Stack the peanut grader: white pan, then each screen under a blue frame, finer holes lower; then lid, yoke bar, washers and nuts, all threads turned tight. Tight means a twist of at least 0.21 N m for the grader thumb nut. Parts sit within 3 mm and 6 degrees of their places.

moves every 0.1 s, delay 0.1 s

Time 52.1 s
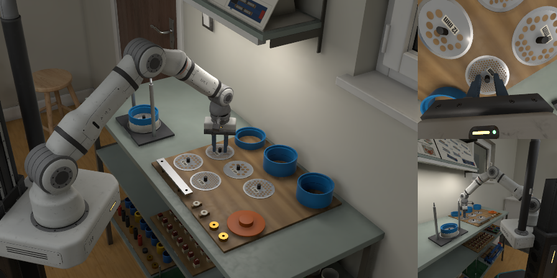C533 R509771648500600500400500508028e453656599

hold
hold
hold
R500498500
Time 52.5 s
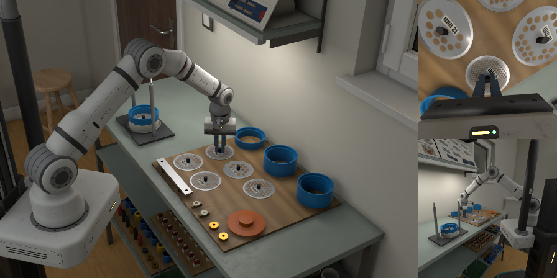C533 R509771648500600500400500508011e453656599

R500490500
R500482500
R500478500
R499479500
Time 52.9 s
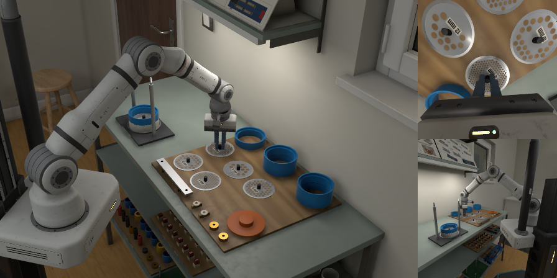C533 R509766648500600500400500508012e451654598

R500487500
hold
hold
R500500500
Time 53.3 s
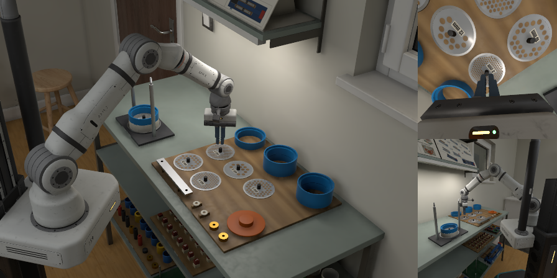C533 R509762648500600500400500508001e450652597

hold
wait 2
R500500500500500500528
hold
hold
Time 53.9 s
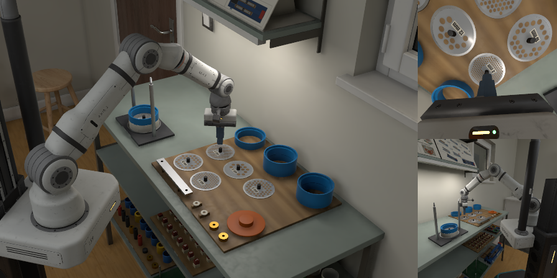C533 R509762648500600500400500508000e450652597

hold
hold
hold
hold
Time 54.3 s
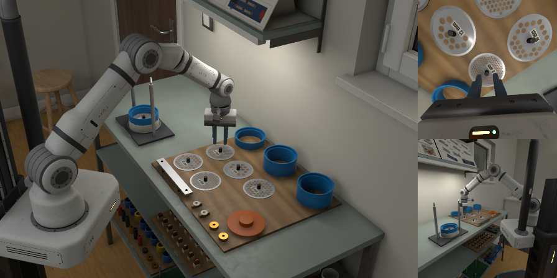C533 R509763648500600500400500508028e450652597

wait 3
R501510500
R501520500
R501524500
R501519501
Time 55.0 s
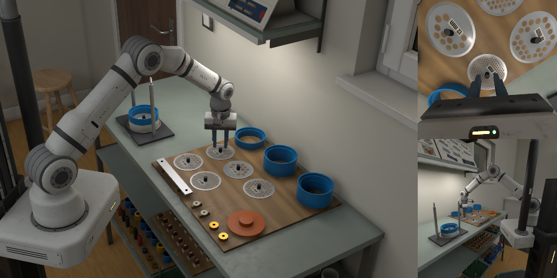C533 R510768648500600500400500508028e451654598

R500510500
hold
hold
R500499500500500500472
hold
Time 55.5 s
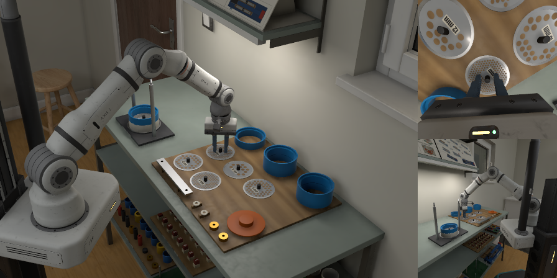C533 R510771648500600500400500508028e453657599

hold
hold
hold
hold
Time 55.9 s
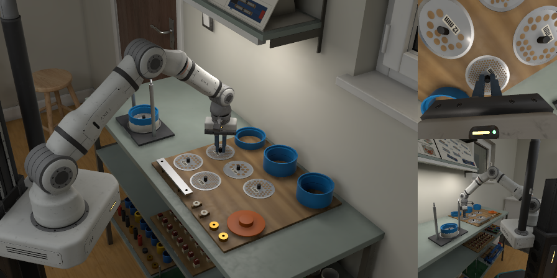C533 R510771648500600500400500508011e453657599

R500498500
R500490500
R500482500
R500478500
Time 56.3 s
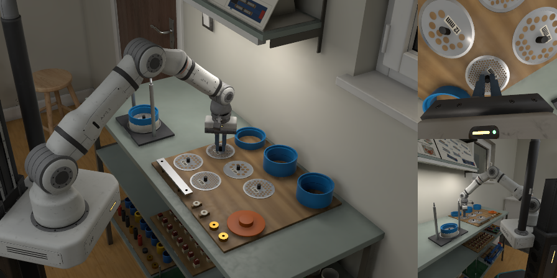C533 R510768648500600500400500508011e452655598

R499480500
R500487500
hold
R500499500
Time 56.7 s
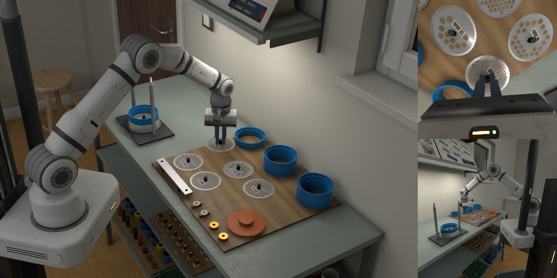C533 R510763648500600500400500508011e451652597

hold
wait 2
R486496501
R471492502
R454489503
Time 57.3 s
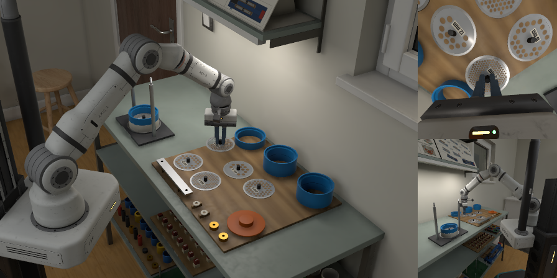C533 R508762648500600500400500508011e450652597

R447490503
R443491503
R442492504
R442492504
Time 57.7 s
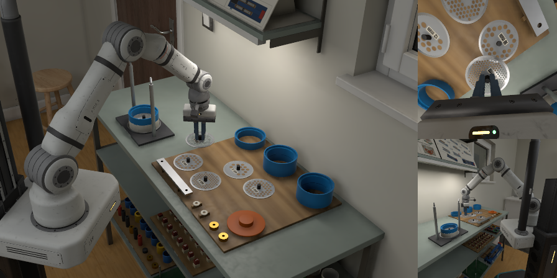C533 R486758649501600500400501508011e435639596

R442493504
R442492505
R442493505
R442492506
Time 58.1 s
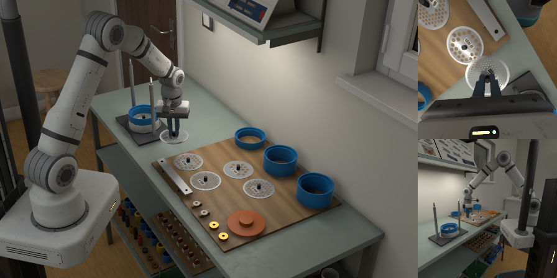C533 R462755651501600500400501508011e422632594

R442493507
R442493508
R444493510
R449492514
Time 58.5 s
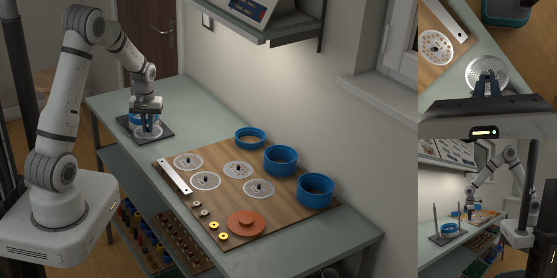C533 R439752654501600500400501508011e410628593

R456493519
R468493529
R481494539
R493494548
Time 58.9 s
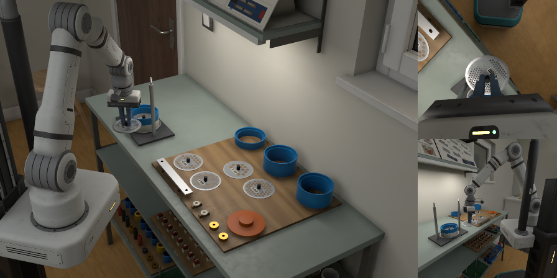C533 R424750661501600500400501508011e405628595

R502495552
R515496551
R526499546
R533503537
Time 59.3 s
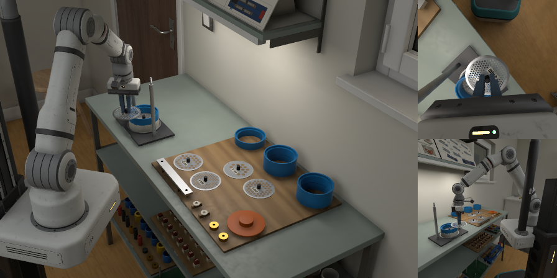C533 R424748681500600499400501508011e405636606

R532508527
R522514516
R511520507
R503519502
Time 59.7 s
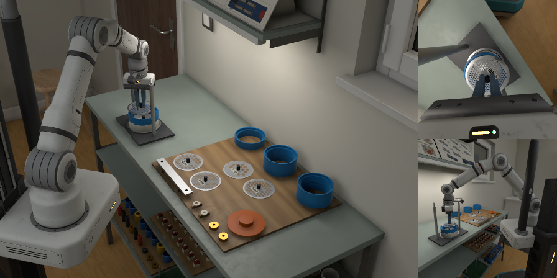C533 R436751693500600499400500508011e412646615

R500514500
R500506500
R500502499
hold
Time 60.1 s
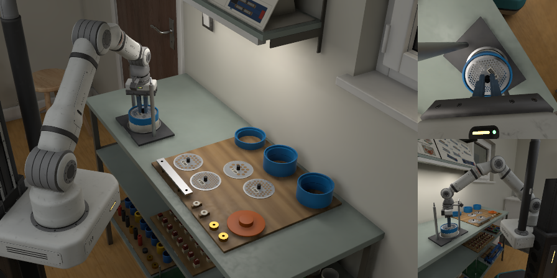C533 R436757693500600500400500508011e413648618

hold
hold
R500500500500500500517
hold
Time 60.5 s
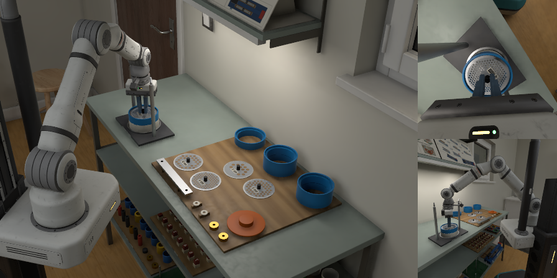C533 R437757693500600500400500508011e413648618

hold
hold
R500498500
R500488500
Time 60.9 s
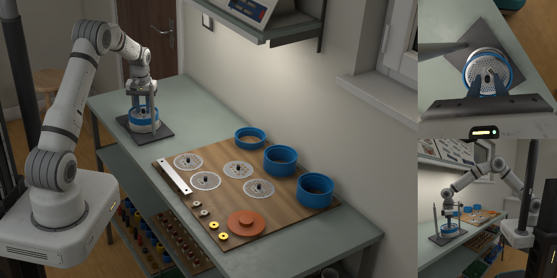C533 R437757693500600500400500508028e413648618

R498479498
R489477492
R478482484
R469485474
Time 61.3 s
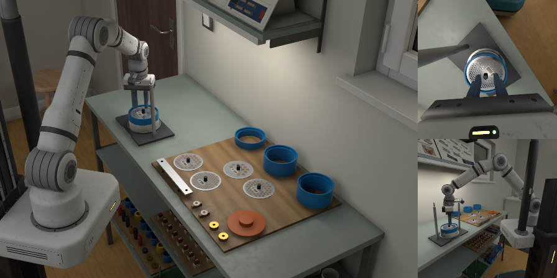C533 R434750691500600500400500508028e411645615

R466487465
R473490456
R484494451
R497497449
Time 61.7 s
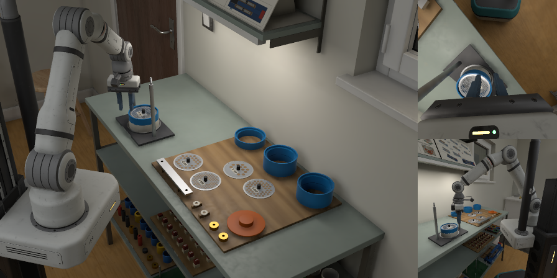C533 R422745674501600500400501508028e404631600

R507499451
R517500460
R525502471
R538504480
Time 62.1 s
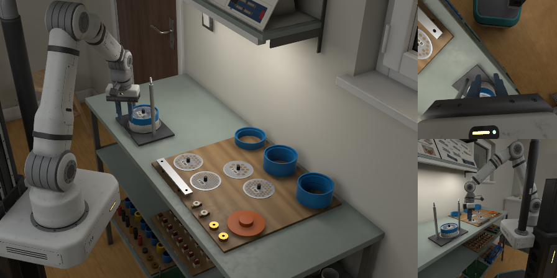C533 R426745659500600500400500508028e404626591

R548505485
R555505489
R557505495
R558504499
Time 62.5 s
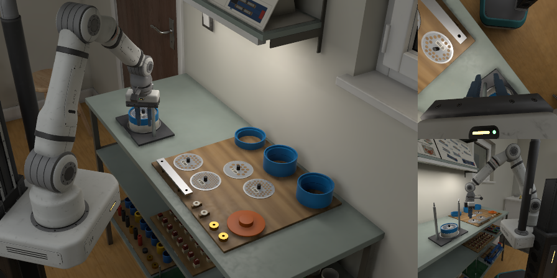C533 R448747653500600500400500508028e415628590

R558504503
R557504505
R557505506
R557505508
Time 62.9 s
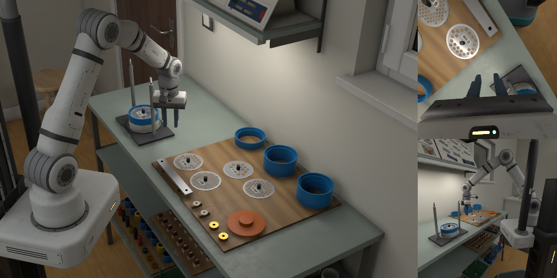C533 R471749655500600500400500508028e427634594

R557505509
R556505510
R556505510
R556506510
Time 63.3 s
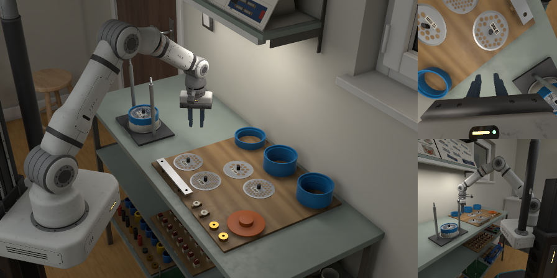C533 R491750658499600500400499508028e436642598

R556507510
R556508511
R553508511
R544510510
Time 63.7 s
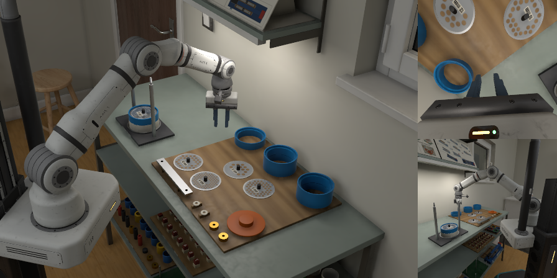C533 R516754663499600500400499508028e453661604

R533511507
R517508504
R506503501
hold
